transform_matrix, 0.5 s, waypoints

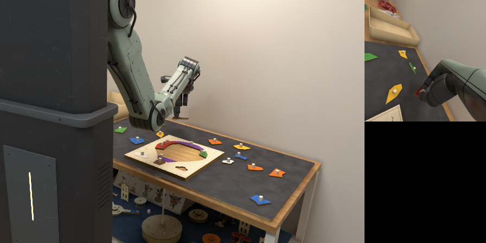R 735 51 114, 0 0 -100, 88 47 0, 1, tips 20 41 148, 22 67 150, 8 54 78, -13 51 69. Base. Camera -655 -477 579, 89 32 -32, 36 -93 8
matrix: -0.466 0.885 0.002 0.735 0.885 0.466 0.002 0.051 0.001 0.003 -1.000 0.114; gripper: 0.001; thumb: 0.020 0.041 0.148; index: 0.022 0.067 0.150; middle: 0.008 0.054 0.078; ring: -0.013 0.051 0.069
base: 0.000 0.000 0.000

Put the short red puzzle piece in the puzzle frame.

matrix: 0.135 0.991 -0.001 0.649 0.991 -0.135 0.000 0.037 0.000 -0.002 -1.000 0.100; gripper: 0.000; thumb: 0.022 0.048 0.147; index: 0.023 0.061 0.148; middle: 0.008 0.053 0.078; ring: -0.013 0.050 0.069
